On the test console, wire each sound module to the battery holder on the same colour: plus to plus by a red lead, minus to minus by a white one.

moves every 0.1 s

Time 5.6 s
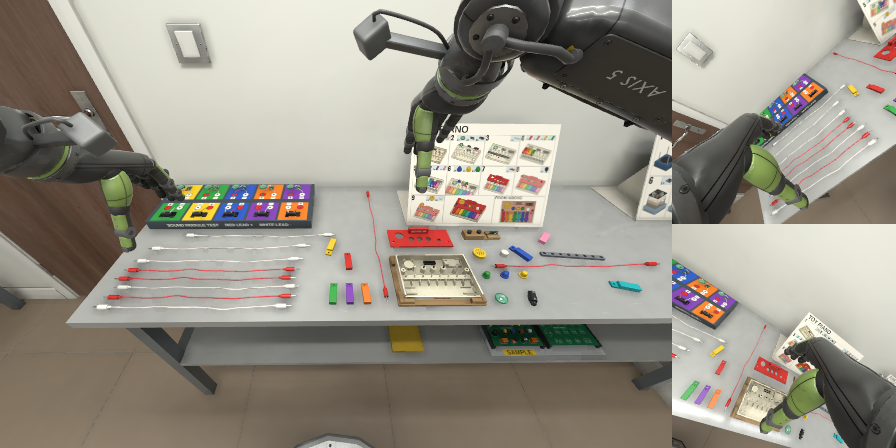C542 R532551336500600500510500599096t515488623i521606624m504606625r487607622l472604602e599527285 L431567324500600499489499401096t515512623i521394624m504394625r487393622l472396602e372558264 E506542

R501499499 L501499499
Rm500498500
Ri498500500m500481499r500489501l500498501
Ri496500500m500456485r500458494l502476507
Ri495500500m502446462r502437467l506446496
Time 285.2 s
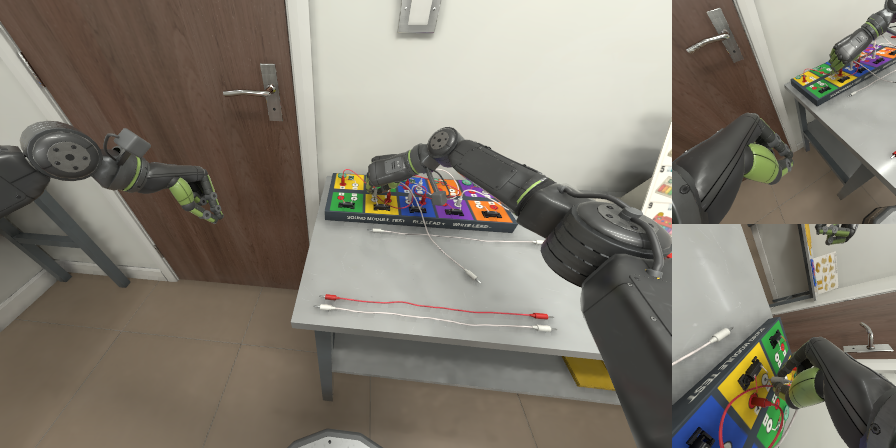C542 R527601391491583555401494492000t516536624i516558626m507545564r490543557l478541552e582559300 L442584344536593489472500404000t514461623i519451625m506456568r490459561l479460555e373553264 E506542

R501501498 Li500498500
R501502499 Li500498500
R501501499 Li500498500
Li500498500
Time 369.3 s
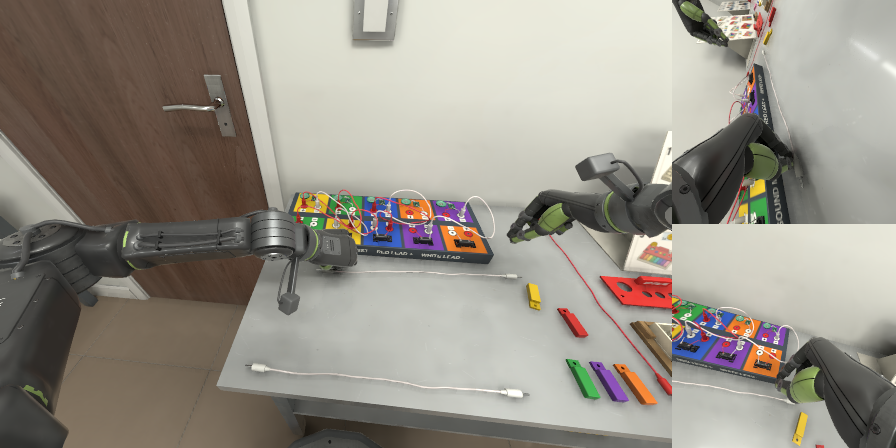C542 R584585331464593510527500596000t515543624i517554626m506544568r490542560l479540555e634549236 L502616337497588547400500493000t514461625i517450625m506456574r491460566l479461559e405569303 E506542

L492484488t500497499
L495470491
L498459495
L499457497
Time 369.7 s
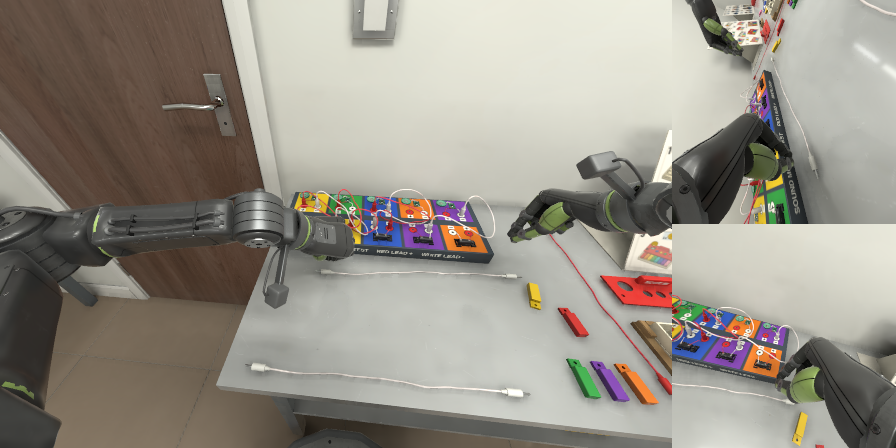C542 R584584331464593511527500596000t515543624i517554626m506544568r490542560l479540555e634549236 L500603334497588547400500493000t514461625i517450625m506456574r491460566l479461559e402562302 E506542

L499472499i500499500
L499490499
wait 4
L500499500
hold
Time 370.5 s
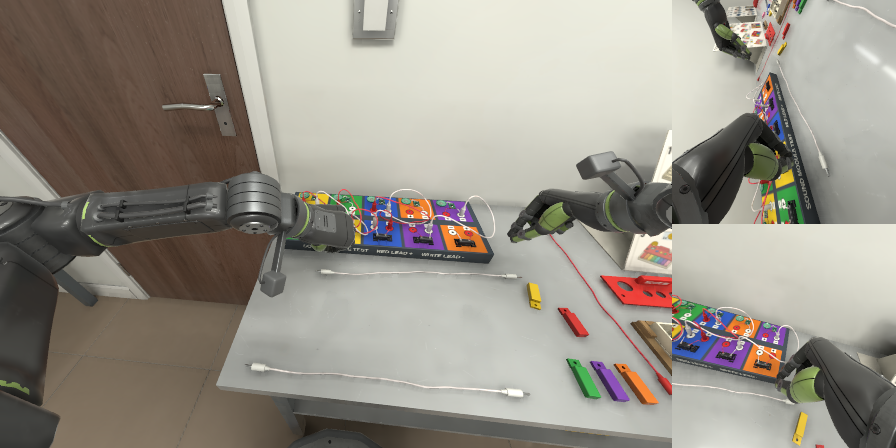C542 R584584331464593510527500596000t515543624i517554626m506544568r490542560l479540555e634549236 L500598334496588547400500493000t514461625i517450625m506456574r491460566l479461559e402559303 E506542

L499499500
hold
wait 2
R475503499500499502500 L496502500495492495500
R452507500500498504500t500499499i500500499m500499502r500499501l500500501e495489522 L493505501490484491500i500498500
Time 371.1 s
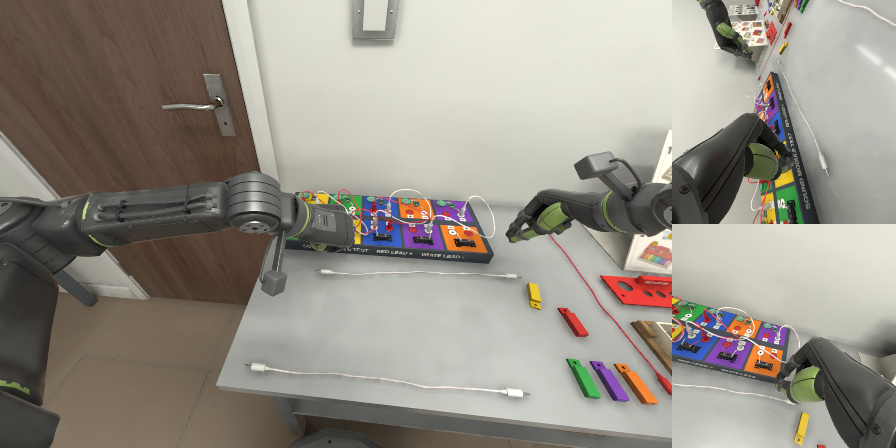C542 R580585331462592510526500596000t515543624i517554626m506544568r490542560l479540555e633548237 L500598334497590544401502488000t514461625i517450625m506456574r491460566l479461559e401559302 E506542

R440509500501498505500t500492500i499506500m500499504r500499503l500500502e493487528 L491506501488480489500
R441508500501498506500t500486500i499511500m500500506r500499505e491490531 L491505501488480489500
R442509499500497506500t500487500i499510500m500500502l500500502e488492535 L492505500488480489500
R443509500501497506500t500492500m500500502e485492538 L492506500488480489500
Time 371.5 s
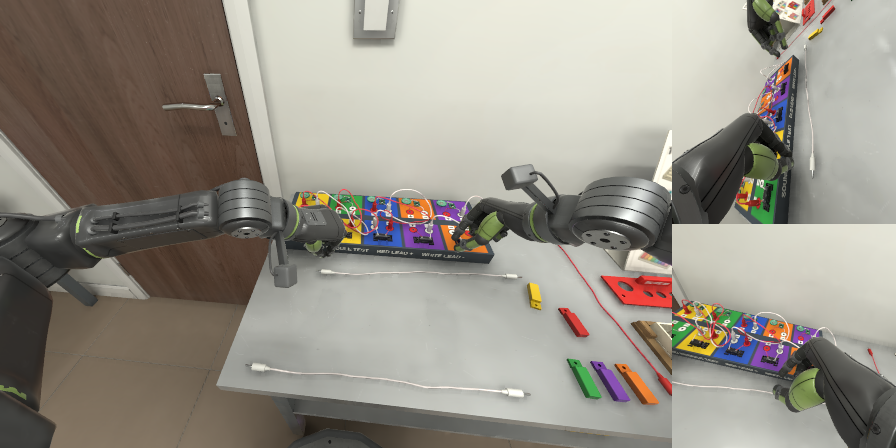C542 R555589331455589509523502597008t514531624i516563626m506544573r491540565l478540557e630543251 L497601334501596526410513459000t514461625i517450625m506456574r491460566l479461559e398563300 E506542

R442509499501497506500t500497500i499503500l500500502e482495540 L492506500488480489500
R442509499501498507500t500500501e479498541 L491506500488480490500
R442509499501498507500e475500542 L491507500488481490500
R442509499501497506500l501499501 L492506500488481489500
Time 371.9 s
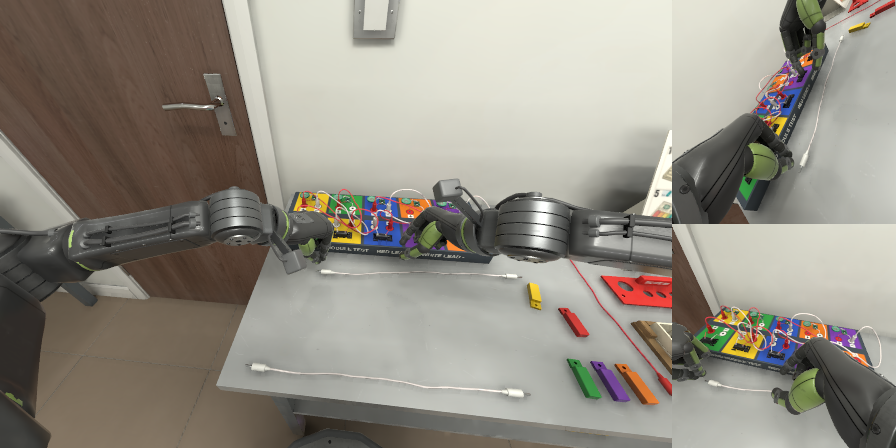C542 R530593331446584508519503598011t514528624i515566626m506543574r491540566l478540559e620542269 L494605334511599510428515432000t514461625i517450625m506456574r491460566l479461559e395568296 E506542

R443509500501497506500 L491506500488480489500
R443509500501498506500 L491506500488480490500
R445511499501498506500e462515537 L492506500488480490500
R449516499501498506500e463518532 L491507500488480489500
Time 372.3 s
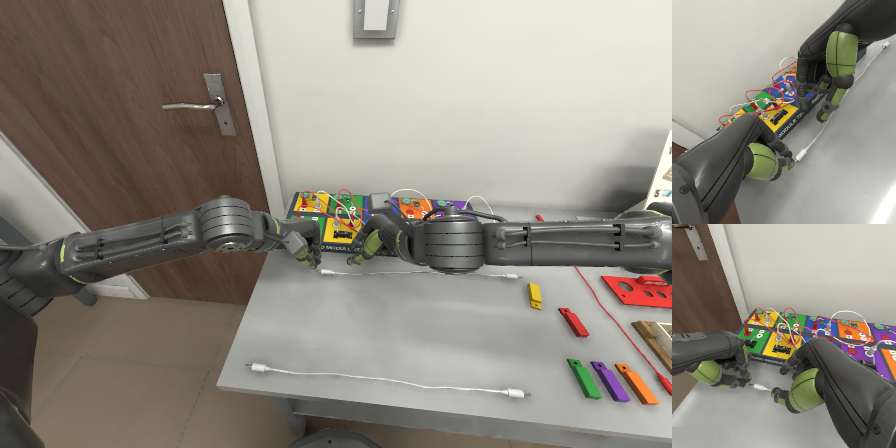C542 R506598331439579506515503599011t514528625i515566626m507543574r491540566l479539559e606547286 L491608334526597497454510412000t514461625i517450625m506456574r491460566l479461559e392571293 E506542

R466526499t501501500e473525522 L491507499488480489500
R483532499501499502500e487529511 L492506499489482490500
R496523499e496519504 L496503499493489494500
L500501499
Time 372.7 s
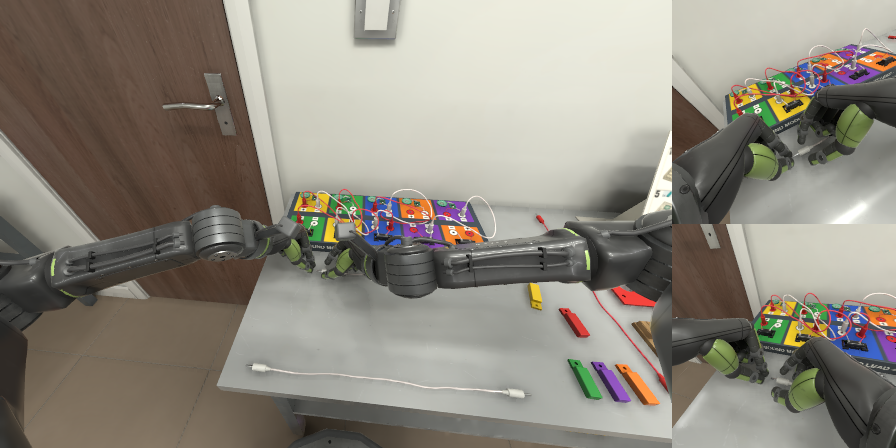C542 R496609330436577505513504599010t515529625i515566626m507543574r491540566l479539559e598556292 L488610333540591491478500403000t514461625i517450625m506456574r491460566l479461559e390574289 E506542

hold
R501500499
R501500499
hold
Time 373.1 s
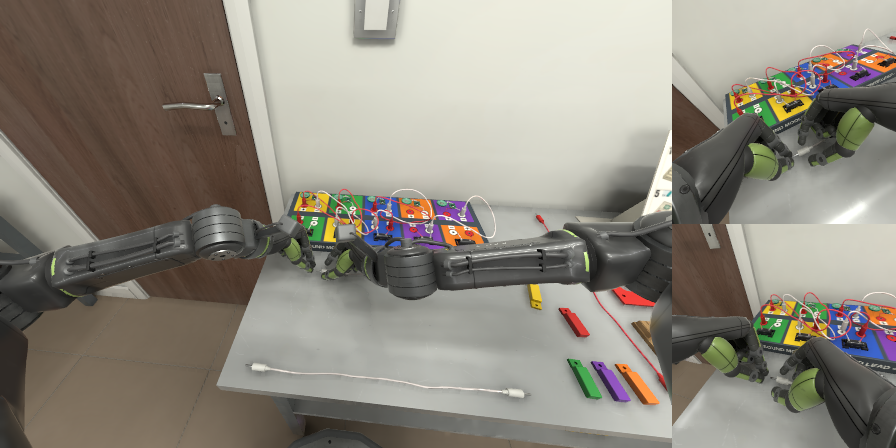C542 R496609330436577506513503599010t515529625i515566626m507543574r491540566l479539559e598557292 L488610334540591491478500402000t514461625i517450625m506456574r491460566l479461559e390574289 E506542

hold
R502498499
L502499498
R502499500
hold
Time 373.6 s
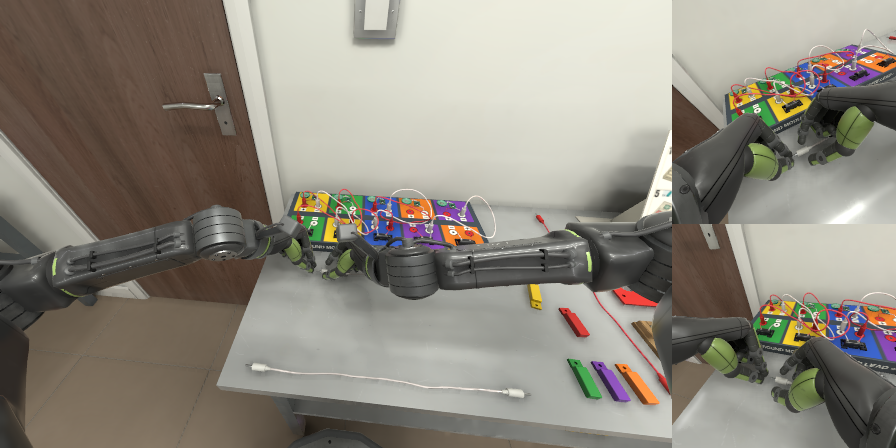C542 R496609330436577506513503599010t515529625i515566626m507543574r491540566l479539559e599557292 L489610333540591491478500403000t514461625i517450625m506456574r491460566l479461559e390574289 E506542

hold
Li500499500
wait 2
R501504503 L505504502500499500500
R501509507500499500500 L509508505i500498500
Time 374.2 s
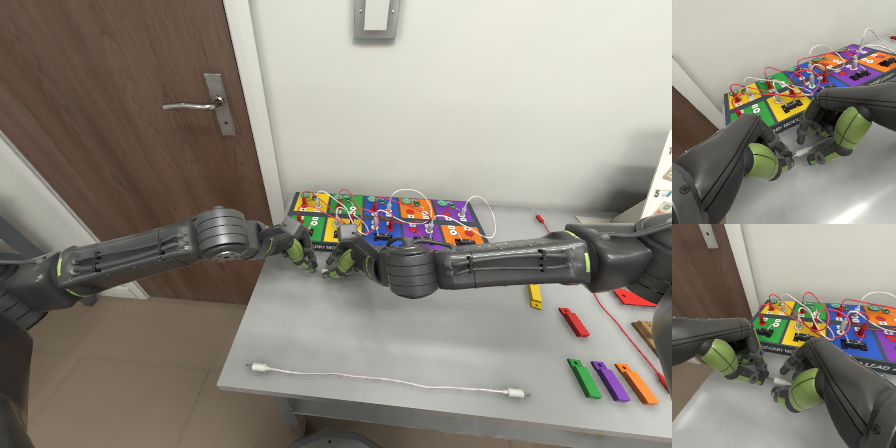C542 R497610332436577506513503599010t515529625i515566626m507543574r491540566l479539559e599557292 L490612334540591491478500402000t514461625i518450625m506456574r491460566l479461559e391575290 E506542

R501511506 L508510505500499500500
R501509502 L504509502
R501507499 L502507499
R501506499 L500506499
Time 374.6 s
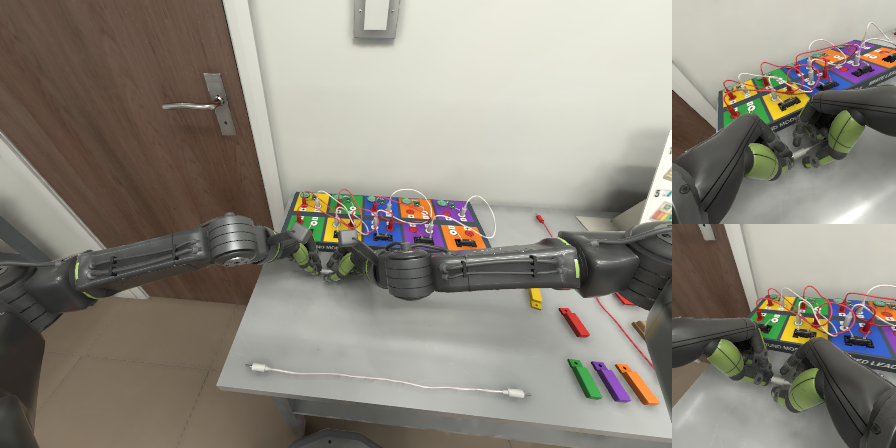C542 R497614333436577505512503599010t515529625i515566626m507543574r491540566l479539559e598560292 L491615335540591491479500402000t514461625i518450625m506456574r491460566l479461559e393577291 E506542

L500504499
Lt501492498i501503498m500500498r500500498l500500499
Ri499500500 Lt500497499i499499500
Ri500499500 Lm500500499r499500500
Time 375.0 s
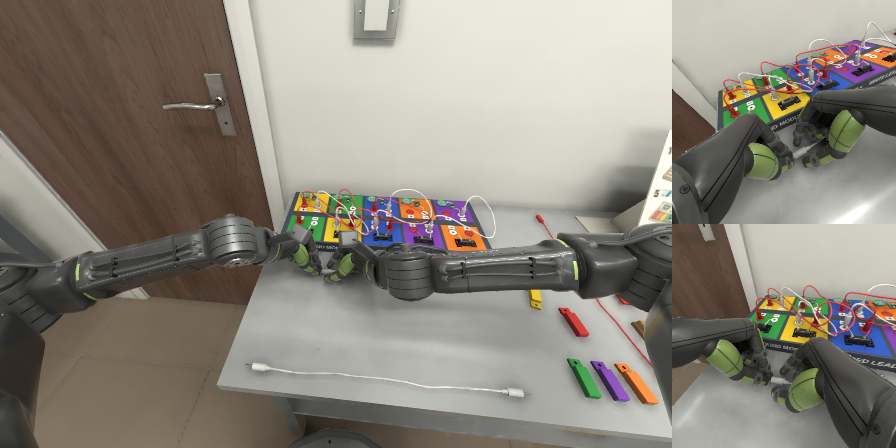C542 R497614333436577506512503599010t515529625i515565625m507543574r491540566l479539559e599561292 L491616335541591492479500402000t514460625i518450625m506456572r490460564l479461559e393578291 E506542

Lm500500501
R500501499t500505500i500496500 Lt501496499r500500501
R499501499 Lt501495499i500501500
R498500499t499505500i500495500
Rt499505500i500494500 Lt501494499i500502499
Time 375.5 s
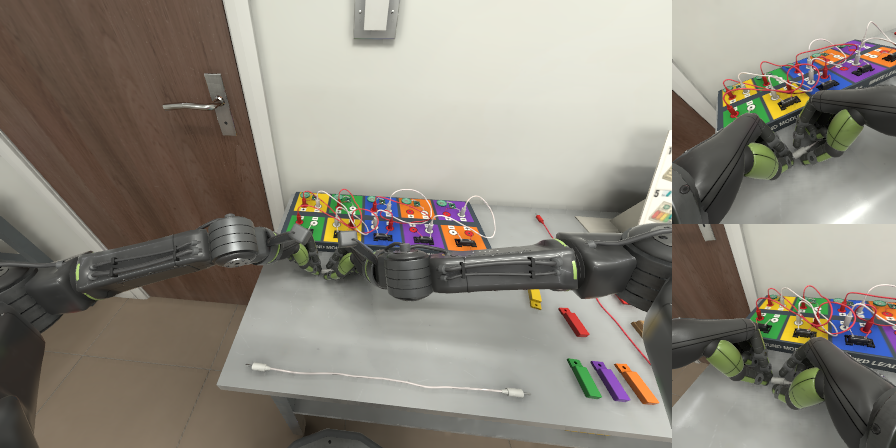C542 R497614333436577506512503599003t516534625i516562626m506543574r491540566l479539559e598561293 L491616335540591491479500402000t515459624i517450625m506456573r490460565l478461559e393578291 E506542

Rt499505500i500495500 Lt501492499i501506498m500500499r500499499l500500499
Rt500505500i501494500 Li501505498m500500497r500500498l500500498
Rt500505498i501494498 Li501506498r500500497l501500498
Rt500511496i502488496m500500498r499500498l500500498 Lt500493498m500500497r500500497l501499498
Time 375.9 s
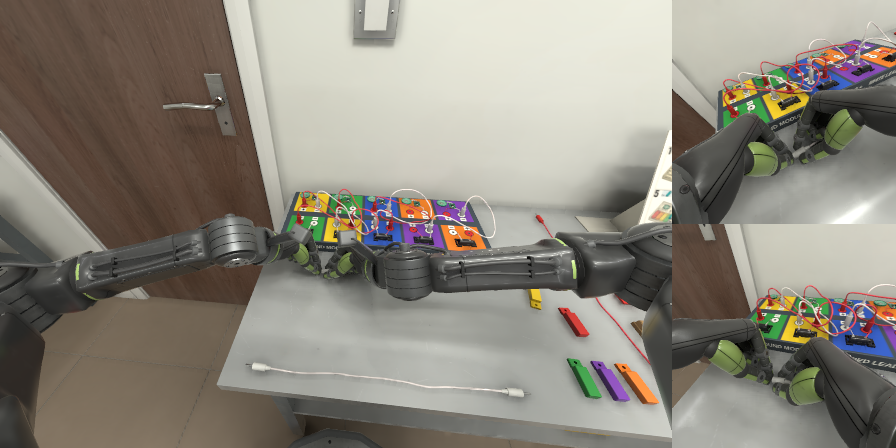C542 R496614333436577505512503599000t516536625i516558626m506543574r491540566l479539559e598561293 L491616335540591492479500402000t515458625i517449625m506456571r490460563l479461557e393578291 E506542

Rt501517494i503483494m500500497r500500497 Lt500496498i500503499
Rm500500497r500500497l501500497 Lr500499500
Rm500500497r500500497 Lm500500501l500500501
Rt501517495i502483494m500500497r500500497l501500498 L498499500t500491498i501508497
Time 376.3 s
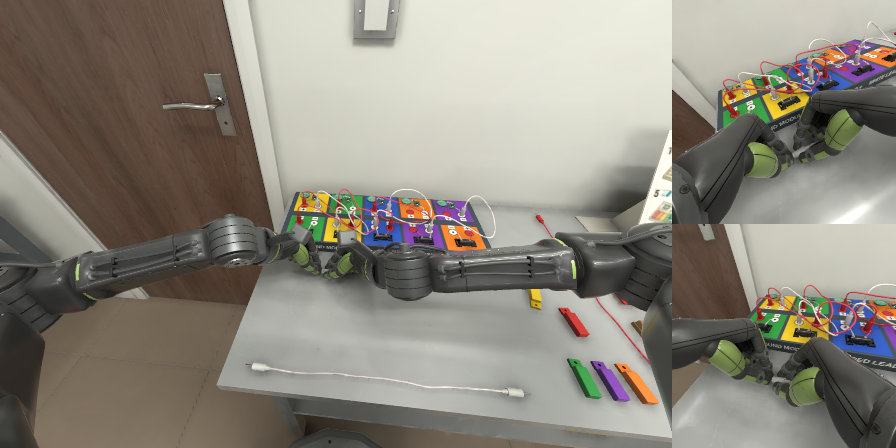C542 R496614333436577505512503599000t516537625i517558626m507544570r490540562l479539556e598561293 L491616335540591491479500402000t515458625i517449625m506456569r490459562l479460556e393578291 E506542

R500499499t501517494m500500497r500500497l500500498 L491486501i502510497m500500499r500500499l500501500
R500494499m500500497r500500497l500500498 L481473502t500491497i501508497l500500499e486479492
R500480499i503482493m500500497l500500498e500483501 L468466504t501493497i501507498m500500499
R500465499t501515495i503484494m500500497r500501497l500501498 L458467506501501501500t501492497
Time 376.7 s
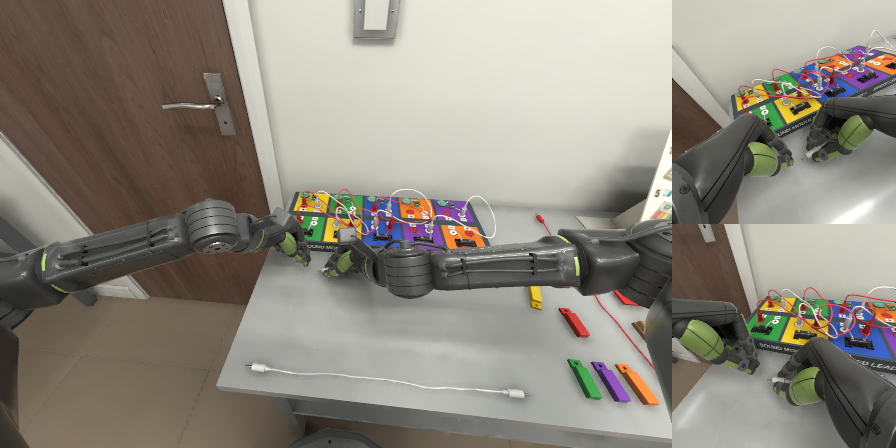C542 R496611333436577505512503599000t515538625i516558626m507544566r491540559l479539554e598558292 L483607337540591491479500402000t514458625i516448626m507456569r490459561l479460556e387571287 E506542

R501457499500500501500t501510497i502489496m500500497l500501498 L451468508501502501500t502489496i502510496
R505453499500501502500t501509497i502490497m500501498l500501499e507470493 L448469510500502501500i502511496m500500499r499499499l500500499
R510448498502503504500i501490497m500501500r499502500l500501500e512469488 L447469511500502501500t502487495i502513495m500500498r499499498l500500498
R515443497503505505500e518471483 L448469511500502501500t502484494i502516494m500500497r500500497l500499498
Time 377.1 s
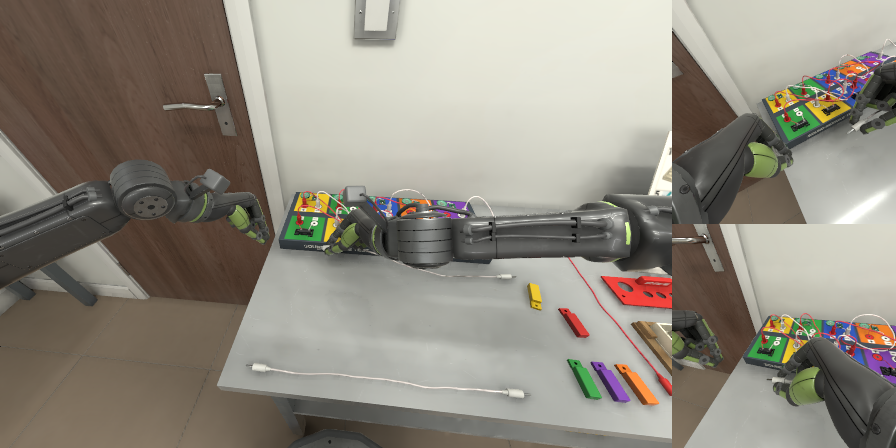C542 R498592333434575508514503599000t515537625i516558626m507545564r490541557l479541552e602546289 L461595341538592491477500403000t514458625i516448626m507456568r490458560l478460555e377563274 E506542

R520440496503506507500e518474479 L447469510500502501500t501494498i501506498m500500497r500499497l501499498
R522439496502507507500t501510497i502489496e521475476 L452472509501502501500t501497499i501504499
R523442496502506506500t501512497i502487496e519478475 L472483504t501498499i501501500m500500502r500500502l501501501
R525445496502504505500t501513496i503486495m500500499r500500499l500500499e519481473 L492494501m500500505r500501504l500501504
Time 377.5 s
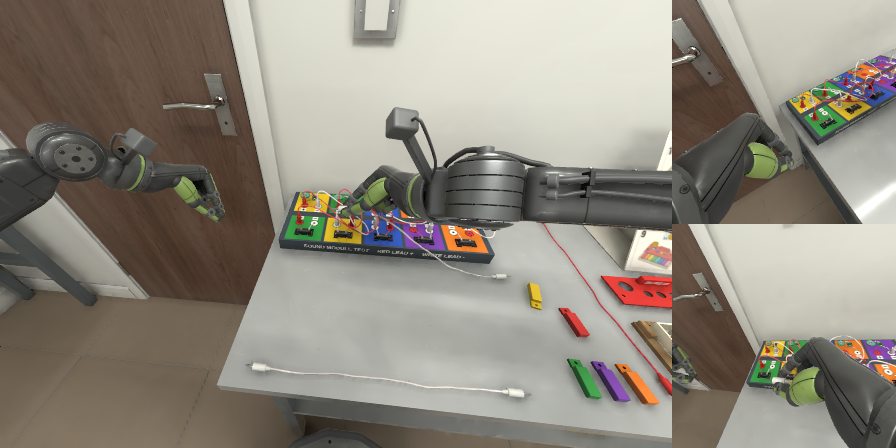C542 R507567332429568517524501597000t515537625i516558626m507545564r490542557l478541552e610535280 L442584346537592491475501403000t514460625i517449626m507456566r490458558l479459553e374559267 E506542

R528448497502503504500t501515495i503485495e519484472 Lt501495498i501503499r500501504
R531451498501502503500t500510497i501489497 Lt501495498l500500502
R532455498500501502500i501490497 Lt501495498m500500499r500501500l501500500
R533457498500501501500t501509497m500500501r500500501l501500501 Lm500500499r500500499l501500499
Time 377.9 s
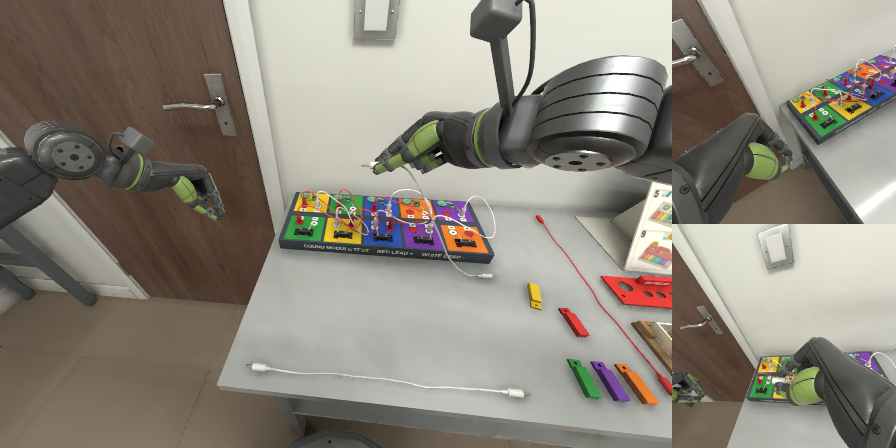C542 R519546331426565520527500596000t514537625i516558627m507545563r490542556l478541551e618530268 L442584346537592491474500403000t514459624i518448626m507456570r490459562l479460556e373559267 E506542

R534459498 Lm500500499
R534460497 Ll500500499
R531462492
R525465484e508495480 L500499499
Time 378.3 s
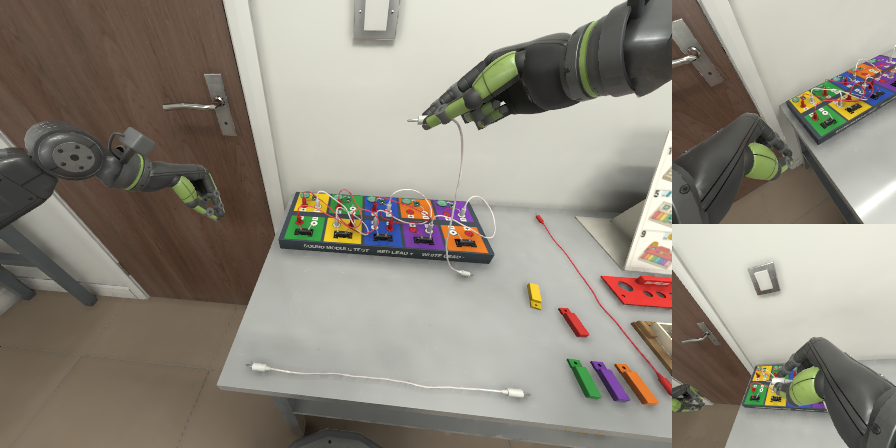C542 R533529330426564521527500596000t514537625i517558627m507545564r490542558l479541552e622529259 L442584346537593491474500403000t514459624i518448626m507456569r490459561l479460555e373559267 E506542

R513474473e507494480
R502484464e506495482
R494492461
R489498462t503511497i501489496
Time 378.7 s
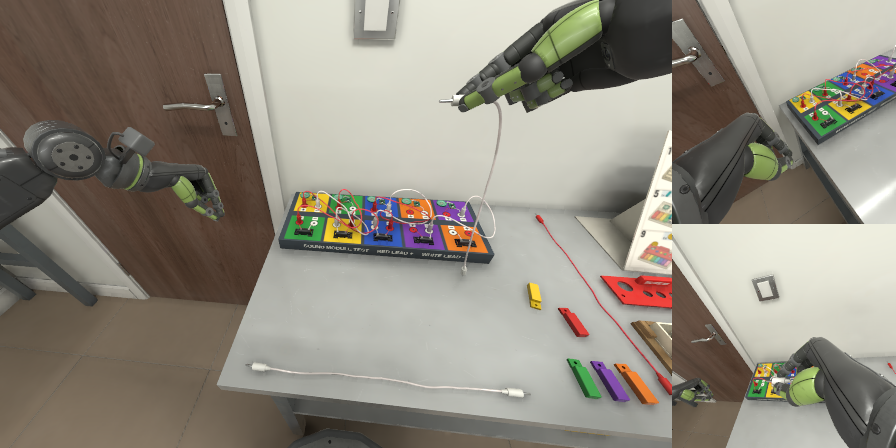C542 R535521316427564521528500596000t514537625i517558627m507545564r490542558l479541552e625527251 L442584346537593491475500403000t514459624i518448626m507456569r490459561l479460555e373559267 E506542

R484506466499498498500t503513496i501487495m500500499r500501499l500500499 Lt501496498
R480514473498497495500t503511497i501489496
R476523488498495491500t502513496i502488496
R474531502498494489500t501511497i501489497
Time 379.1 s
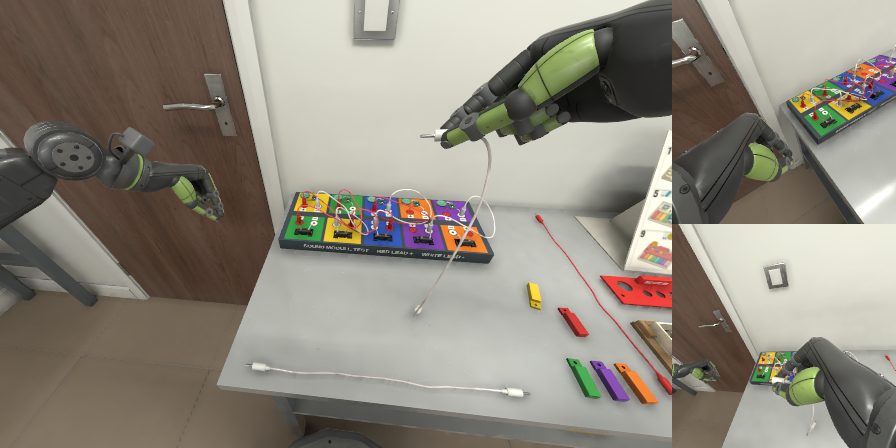C542 R527527306431570518524499597000t516537625i516557626m507545564r490543557l478541552e623524253 L442584346537593491475500403000t514459624i518448626m507456569r490459561l479460555e373559267 E506542

R474535513497492488500i501490497e482490526 Li500503499
R476535520498490487500t501509498m500500501r500499500l500500501e480492529
R478533527499487486500t501509497r500499501e479497532
R479532533500485486500t501511496i502488496
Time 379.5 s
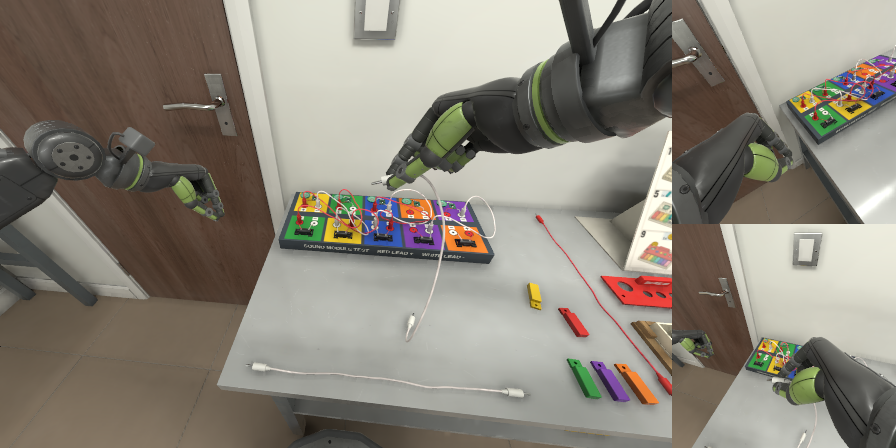C542 R517543313444583506509499600000t516537625i516558627m507545564r490542557l478541552e615521265 L442584346537593491475500403000t514459624i517448626m507456569r490459561l479460555e373559267 E506542

R479531536501483486500t501513496i502487496m500500499r500501499l500500499 Li501503499
R481529538503482486500t501514495i502486495
R484528540505479486500t501515495i503484494
R488528540508477485500t501517494i503483493 Lt500496499
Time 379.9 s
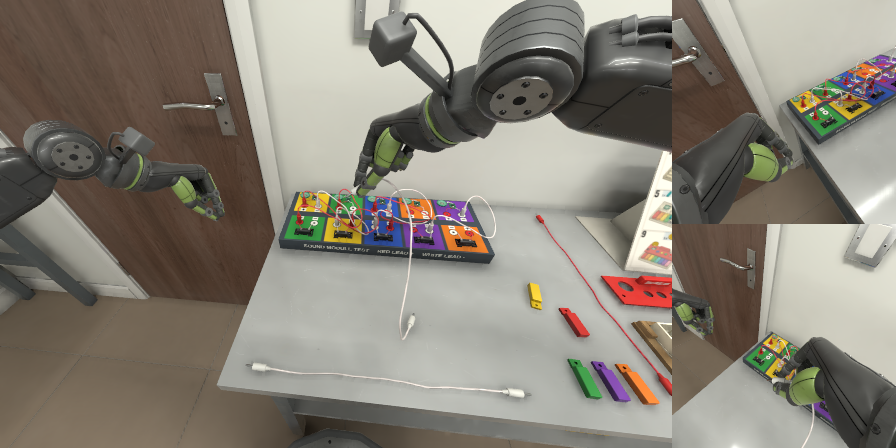C542 R509556329463593495481497598000t515537625i516557626m507545564r490543556l478541551e604524280 L442584346537593491475500403000t514459623i518448626m507456569r490459561l479460555e374559266 E506542

R494525538512475486500i503482493m500500499e484515521
R498522535515475487500e490515515
R502519532516475489500e493516512
R504518530516475489500
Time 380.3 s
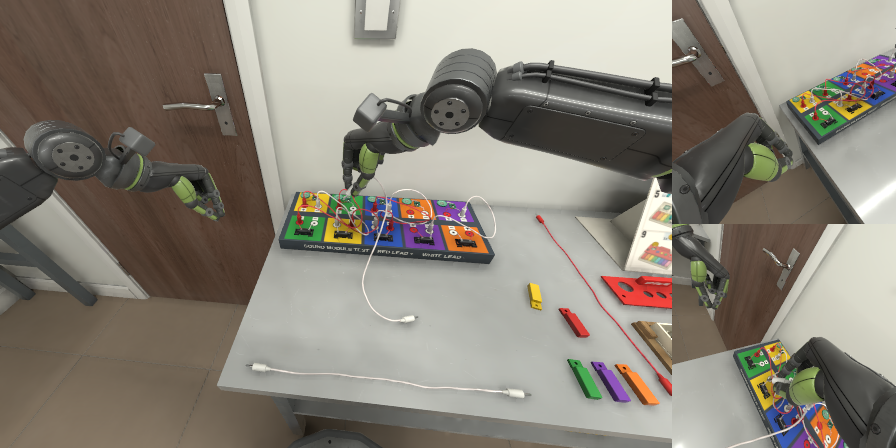C542 R508567344482598504445487582000t515537625i516557626m507545563r490543556l478541551e598531287 L442584346537593491475500403000t514459624i518448626m507456569r490459561l479460555e374559266 E506542

R505517530516474489500
R504517530516474489500
R504518529517475490500
R504518529517474490500
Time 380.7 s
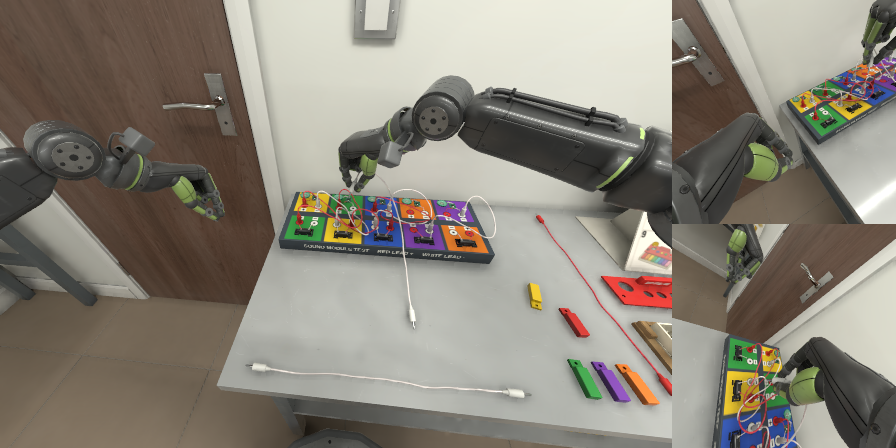C542 R509575358493597522417482552000t515537625i516557626m507545563r490543556l478541551e595540292 L442584346537593491475500403000t514459624i518448626m507456569r490459561l479460555e373559266 E506542

R505518529516474489500
R505518529516474489500
R505519529516474489500 Li500502499
R505522528516475489500
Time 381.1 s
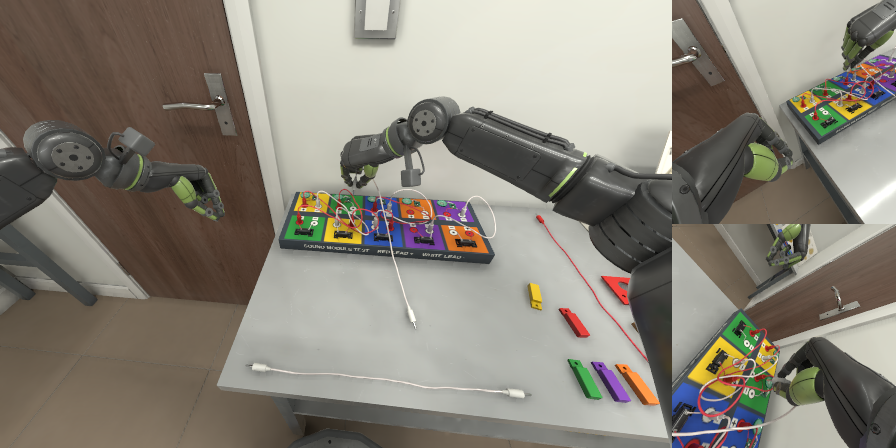C542 R511583372495591542402489513000t515537625i516557626m507545563r490543556l478541551e589550297 L442584345537593491475500403000t514459624i518448626m507456569r490459561l479460555e373559266 E506542

R504527523513479491500
R504532516510485494500e488520505 Li500503499
R503532508506492497500e494518502
R502528502t500513496i502487496l500501500e498516500
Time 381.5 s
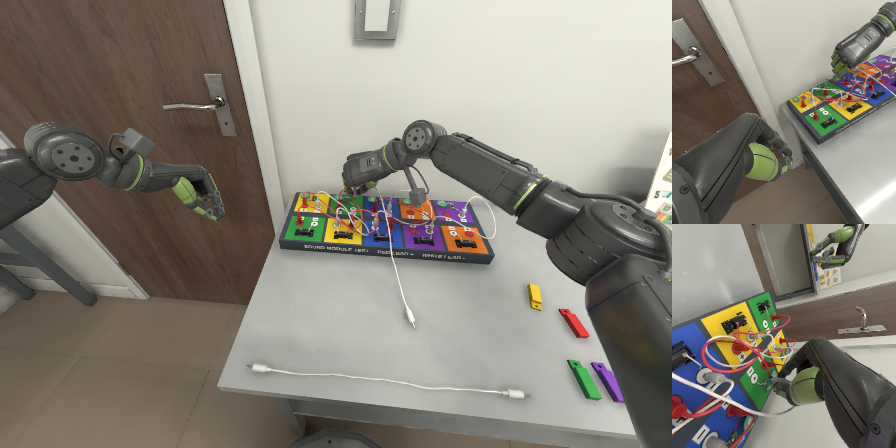C542 R512596380492584553401498490000t515537625i516557626m507545563r490543556l478541551e584560299 L442585345537593491475500403000t514459624i518448626m507456569r490459561l479460555e373559266 E506542

R501516499t500509497i501491497e499510500
R500504499i502490497m500500501l501500501e499503500
Rm500500502r500499501e499500500
hold
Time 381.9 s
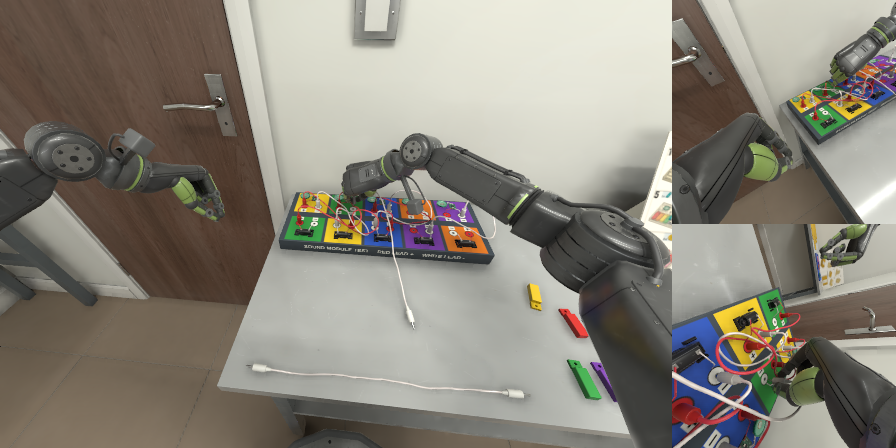C542 R512600381493584554401498490000t515537625i516558626m507545564r490543557l478542552e584562299 L442585345537593491475500403000t514459624i518448626m507456569r490459561l479460555e373559266 E506542

hold
hold
hold
hold
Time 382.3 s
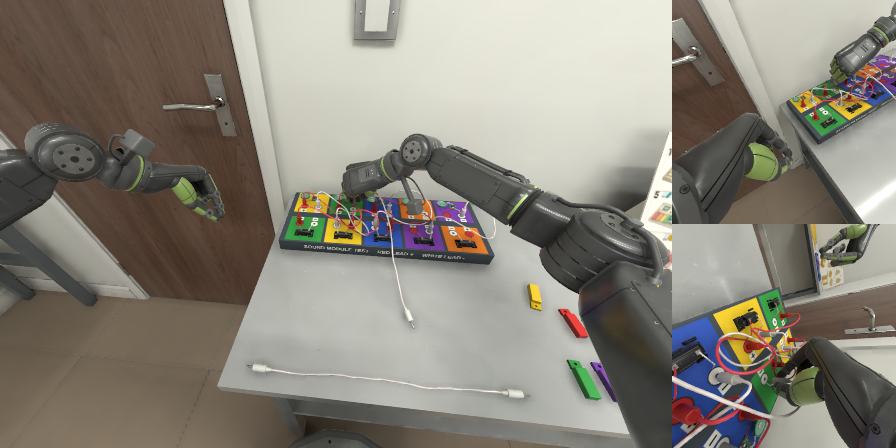C542 R512600381493584554401498490000t515537625i516558627m507545565r490542557l478541552e584562299 L442585345537593491475500403000t514459624i518448626m507456569r490459561l479460555e373559266 E506542

R501499499
hold
hold
hold
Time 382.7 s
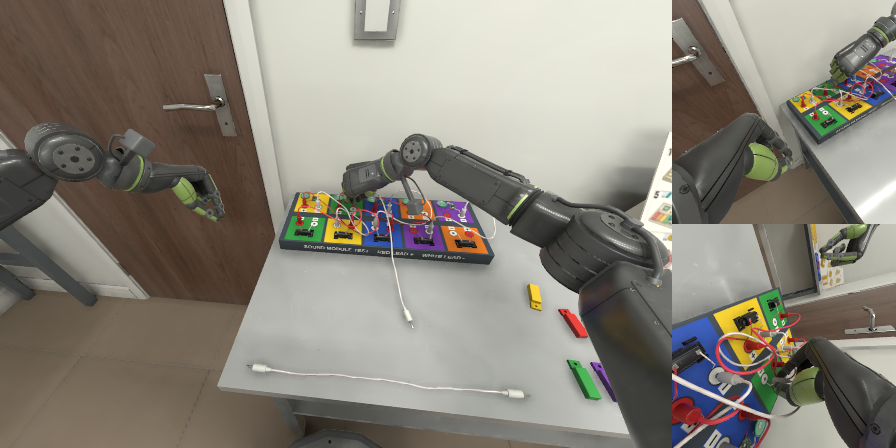C542 R512600381493584554401498490000t515537625i516558627m507545565r490542557l478541552e584562299 L442585345537593491475500403000t514459624i518448626m507456569r490459561l479460555e373559266 E506542

hold
hold
hold
hold
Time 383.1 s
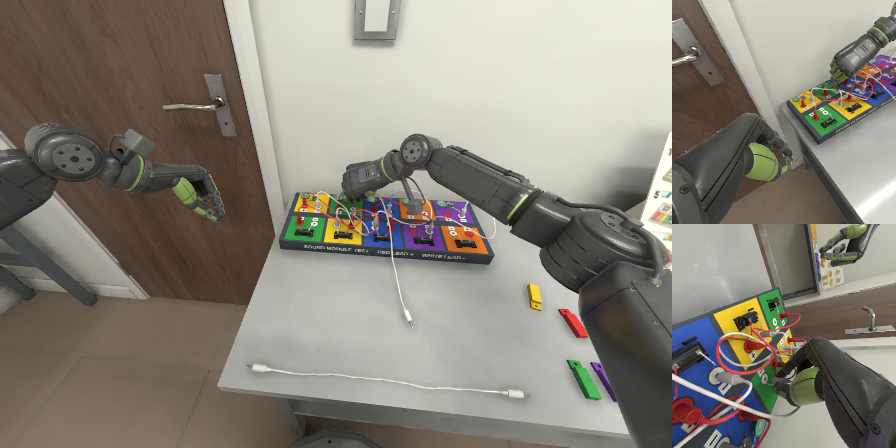C542 R512600381493584554401498490000t515537625i516558627m507545565r490542557l478541552e584562299 L442585345537593491475500403000t514459624i518448626m507456569r490459561l479460555e373559266 E506542

R502501499501500504500
R502503499501500508500
R502503499501500507500
R501501499
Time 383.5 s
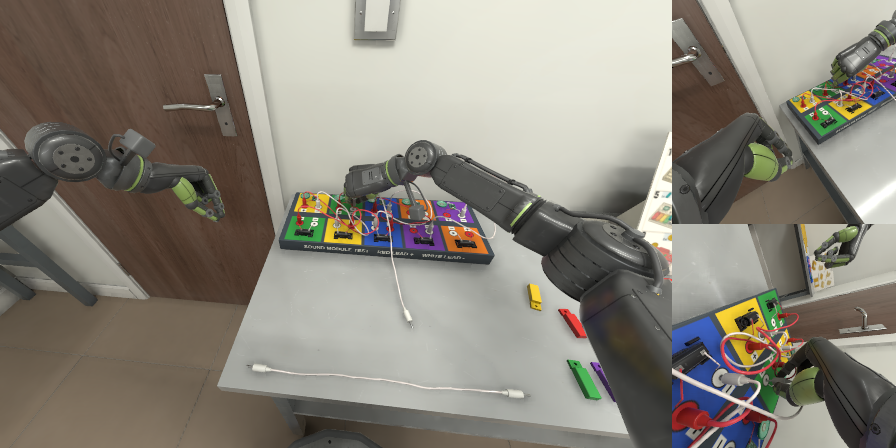C542 R512602381486583555401490490000t515537625i516558627m507545565r490542557l478541552e586566298 L442585345537593491475500403000t514459624i518448626m507456569r490459561l479460555e373559266 E506542

R500501499
R500501499
R500501499
R501501499
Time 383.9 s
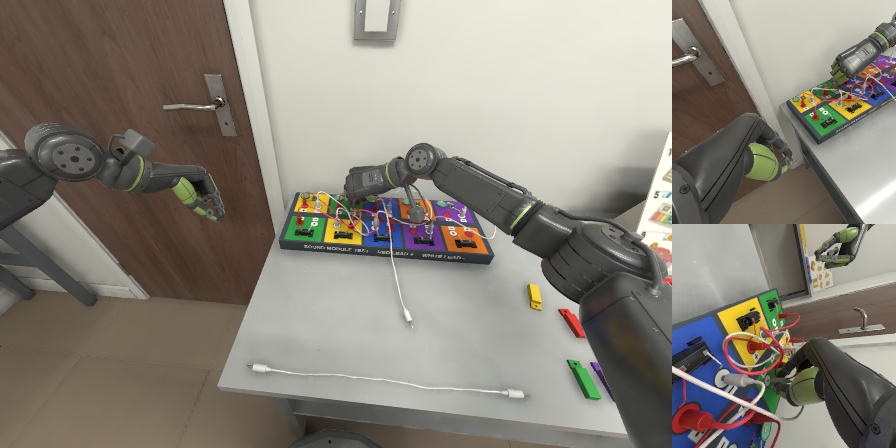C542 R512602381486582555401490490000t515537625i516558627m507545565r490542557l478541552e586567298 L442585345537593491475500403000t514459624i518448626m507456569r490459561l479460555e373559266 E506542

R501501499
hold
hold
R500500499501502495500t502514496i502485495
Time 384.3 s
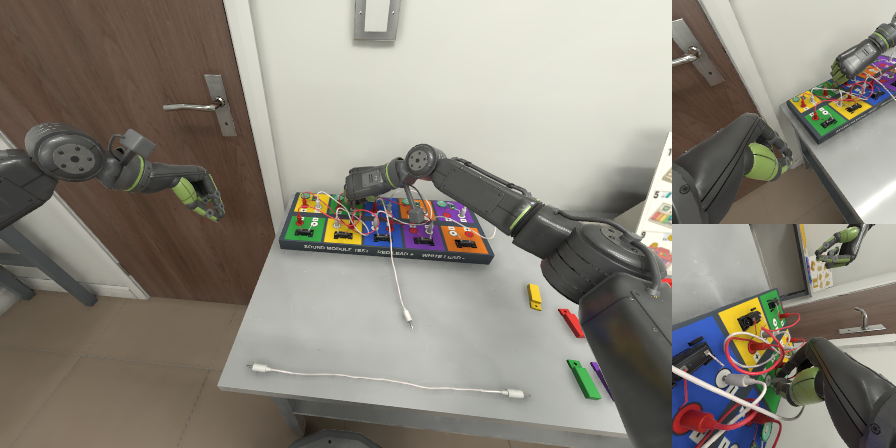C542 R512603381486582555401490490000t514537625i516558627m507545565r490542557l478541552e586567298 L442585345537593491475500403000t514459624i518448626m507456569r490459561l479460555e373559266 E506542

R500500499501505491500t502520493i503479492
R500501499501508493500t503524490i504475489m500500499
R501501499500509498500t502517494i503482493r499501499l500500499e501489501
R502501500500510500500t503518493i504480492
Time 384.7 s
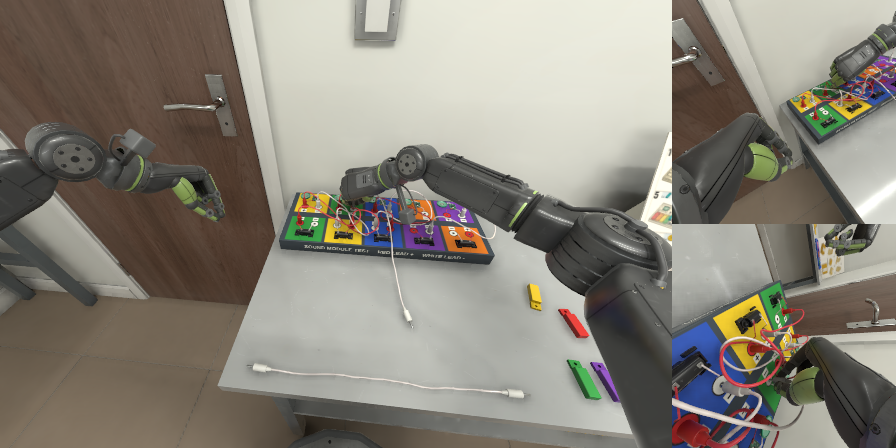C542 R512603381498583556400498499000t514539625i516558627m507545564r490542557l478541552e586562299 L442585346537593491475500403000t514459624i518448626m507456569r490459561l479460555e374559266 E506542

R502502500500509500500t503521492i504477491m500500499
R502502499500506500500t503523491i504474489
Rt503525489i503472487r500500499
Rt504528487i504469485
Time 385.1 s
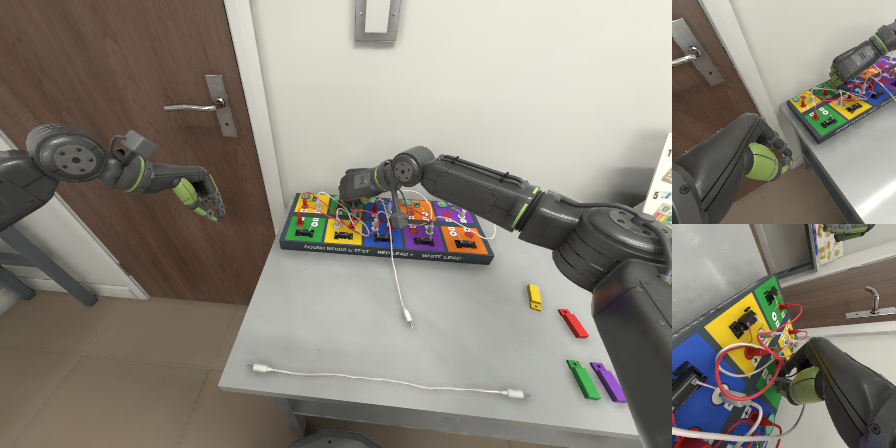C542 R512604381503583556400498508000t514539624i516558627m507545563r490543556l478541551e586560299 L442585346537593491475500403000t514459624i518448626m507456569r490459561l479460555e374559266 E506542

hold
R502501500500501499500
R502502500500506499500
R502503499500512499500
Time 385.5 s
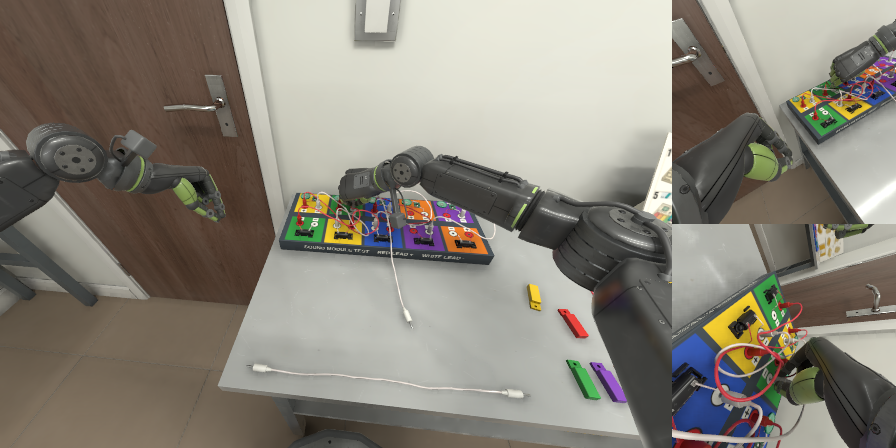C542 R512604381505583556401498512000t514539624i516558627m507545563r490543556l478541551e586559299 L442585346537593491474500403000t514459624i518448626m507456569r490459561l479460555e374559266 E506542

R502504499500514500500
R502504499500514500500e496489501
R503504499500509499500
R503502499500504499500
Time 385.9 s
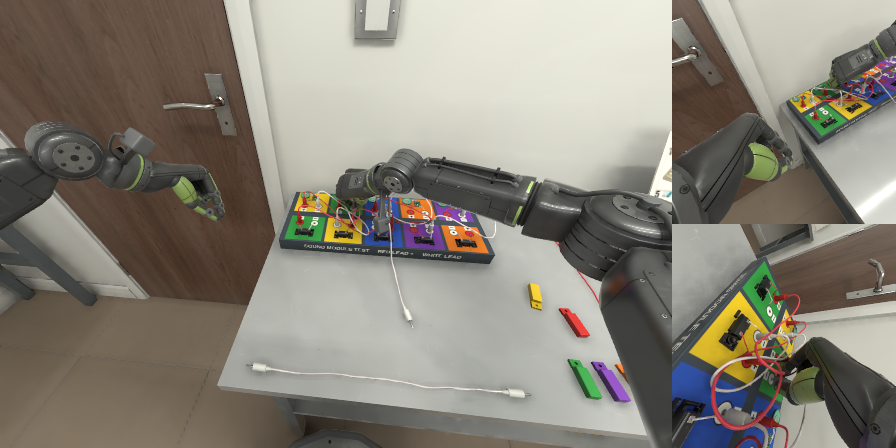C542 R512604380515582555404498529000t515539624i516558627m507545563r490543556l478541551e585554299 L442584346537593491474500403000t514459624i518448626m507456569r490459561l479460555e374559267 E506542

hold
hold
R504502499499494500500i506468484
R504503499499489499500t504530486i507467484
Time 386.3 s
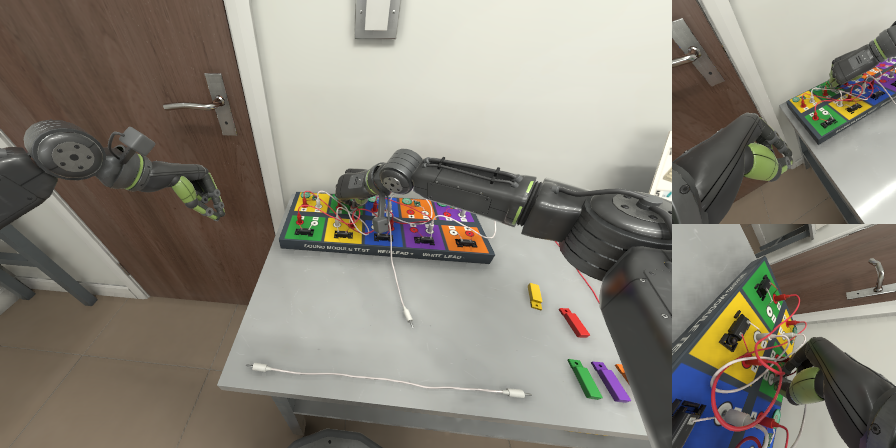C542 R512604380513583555404498526000t515539624i516558627m507545563r490543556l478541551e586555299 L442584346537593491475500403000t514459624i518448626m507456569r490459561l479460555e374559267 E506542

R505504500499486499500
R505505500499484499500
R506506499499484500500
R506506499499485500500
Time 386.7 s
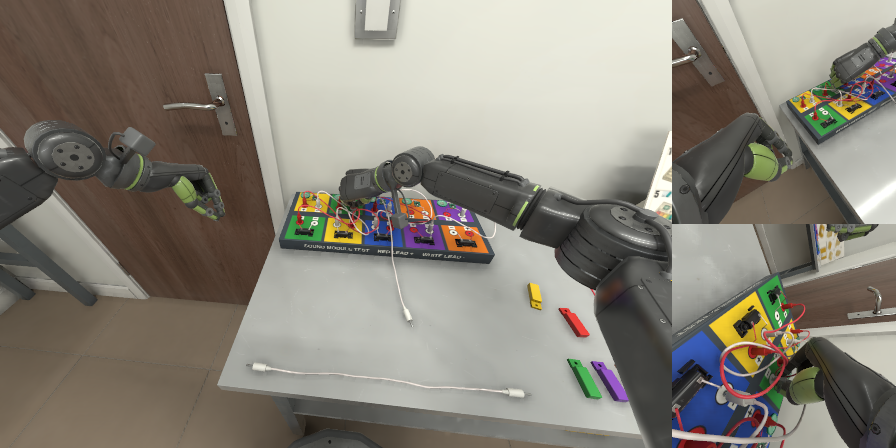C542 R512604381501583556400498505000t514540624i516558627m507545563r490543556l478541551e586560299 L442584346537593491475500403000t514459624i518448626m507456569r490459561l479460555e374559267 E506542

R505506500499490499500
R503506500
hold
hold
